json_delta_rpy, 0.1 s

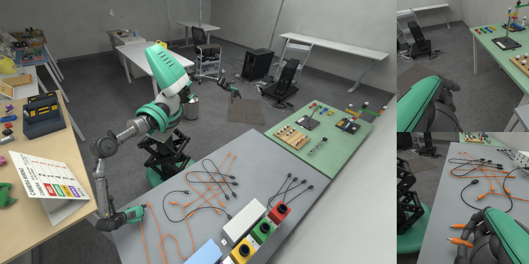R 161 -576 815, -33 38 -87, 76 65 0, 0, tips 17 35 106, 19 56 108, 7 45 62, -10 43 56, -22 42 51. L 442 470 992, 45 -21 -87, -44 -90 -1, 72, tips 15 12 123, 15 -106 124, 6 -43 75, -10 -40 66, -21 -39 60. Base. Camera 595 -815 1748, -27 69 -68, 92 38 2

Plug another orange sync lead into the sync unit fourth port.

{"right": {"position": {"x": 2.5, "y": -1.8, "z": 4.5}, "rotation": {"roll": -0.5, "pitch": 0.0, "yaw": -4.0}}, "left": {"grip": 0.74}}
